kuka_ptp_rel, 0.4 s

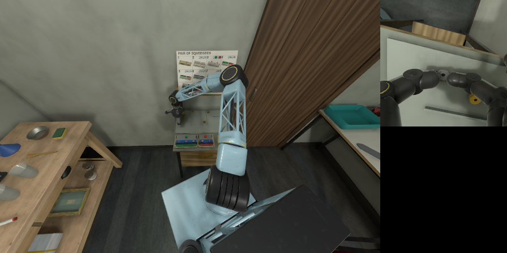R joints 41 70 54 95 113 -55 -127, 755 -64 46, -2 1 -100, 97 -22 -2, 9, tips 0 -18 158, 30 99 174, 0 15 160, -30 103 171. Torso joints 611. Camera 8 170 936, 57 -27 -78, -43 -90 0

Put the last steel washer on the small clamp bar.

PTP_REL {A1 0.50, A2 -0.59, A3 -0.11, A4 1.74, A5 -0.43, A6 0.69, A7 1.02}
GRIP(0.0)
SET_index({index_x 0.0, index_y -4.3, index_z 1.9})
SET_ring({ring_x 0.0, ring_y -5.1, ring_z 2.5})
